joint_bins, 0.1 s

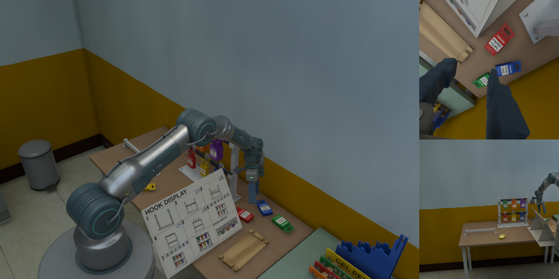R joints 15 68 63 -12 47 67, 714 -217 168, 1 -15 -99, 96 27 -3, 62. Torso joints 349. Base. Camera -431 -656 1240, 72 43 -55, 52 -86 1

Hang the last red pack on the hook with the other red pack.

128 141 111 137 133 143 175 128 128 128 128
